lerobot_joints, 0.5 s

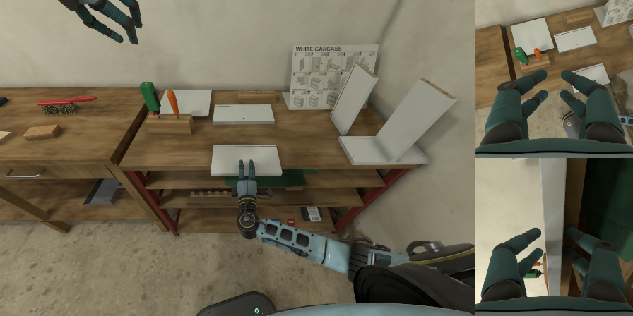R joints 9 26 -54 97 -71 -67 -81, 537 -171 9, 96 -27 0, 0 0 -100, 36, tips 19 -26 131, 19 26 131, -19 25 131, -19 -26 131. L joints 101 11 -42 58 -118 100 -83, 627 79 445, 52 -31 -79, -52 -86 0, 20, tips 19 18 131, 19 -18 131, -19 -18 131, -19 18 131. Torso joints 682. Base. Head -16 48. Camera 130 -22 541, 65 -18 -74, -27 -96 0
{"right_j1.pos": 9.2, "right_j2.pos": 26.2, "right_j3.pos": -53.6, "right_j4.pos": 97.0, "right_j5.pos": -70.6, "right_j6.pos": -66.9, "right_j7.pos": -80.9, "right_grip.pos": 32, "right_thumb_x.pos": 18.8, "right_thumb_y.pos": -26.3, "right_thumb_z.pos": 131.1, "right_index_x.pos": 18.6, "right_index_y.pos": 26.1, "right_index_z.pos": 130.8, "right_middle_x.pos": -18.6, "right_middle_y.pos": 25.5, "right_middle_z.pos": 131.2, "right_ring_x.pos": -18.6, "right_ring_y.pos": -26.1, "right_ring_z.pos": 130.8, "left_j1.pos": 101.1, "left_j2.pos": 11.2, "left_j3.pos": -41.9, "left_j4.pos": 57.7, "left_j5.pos": -118.0, "left_j6.pos": 100.4, "left_j7.pos": -82.8, "left_grip.pos": 18, "left_thumb_x.pos": 18.6, "left_thumb_y.pos": 18.1, "left_thumb_z.pos": 131.1, "left_index_x.pos": 18.6, "left_index_y.pos": -17.7, "left_index_z.pos": 130.9, "left_middle_x.pos": -18.6, "left_middle_y.pos": -17.7, "left_middle_z.pos": 131.1, "left_ring_x.pos": -18.6, "left_ring_y.pos": 18.3, "left_ring_z.pos": 131.4, "t1.pos": 681.9, "forward.pos": 0.0, "left.pos": 0.0, "turn_left.pos": 0.0, "pan.pos": -15.8, "tilt.pos": 47.6}

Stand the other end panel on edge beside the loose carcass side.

{"right_j1.pos": 9.5, "right_j2.pos": 26.2, "right_j3.pos": -53.5, "right_j4.pos": 96.8, "right_j5.pos": -70.3, "right_j6.pos": -66.5, "right_j7.pos": -81.0, "right_grip.pos": 24, "right_thumb_x.pos": 18.8, "right_thumb_y.pos": -21.3, "right_thumb_z.pos": 131.1, "right_index_x.pos": 18.6, "right_index_y.pos": 22.1, "right_index_z.pos": 130.8, "right_middle_x.pos": -18.6, "right_middle_y.pos": 20.5, "right_middle_z.pos": 131.2, "right_ring_x.pos": -18.6, "right_ring_y.pos": -22.1, "right_ring_z.pos": 130.8, "left_j1.pos": 101.1, "left_j2.pos": 11.2, "left_j3.pos": -41.9, "left_j4.pos": 57.7, "left_j5.pos": -117.9, "left_j6.pos": 100.4, "left_j7.pos": -82.8, "left_grip.pos": 18, "left_thumb_x.pos": 18.6, "left_thumb_y.pos": 17.7, "left_thumb_z.pos": 131.1, "left_index_x.pos": 18.6, "left_index_y.pos": -17.0, "left_index_z.pos": 131.6, "left_middle_x.pos": -18.6, "left_middle_y.pos": -17.8, "left_middle_z.pos": 131.1, "left_ring_x.pos": -18.6, "left_ring_y.pos": 19.1, "left_ring_z.pos": 131.2, "t1.pos": 681.9, "forward.pos": -0.1, "left.pos": 0.0, "turn_left.pos": 0.0, "pan.pos": -15.7, "tilt.pos": 47.6}
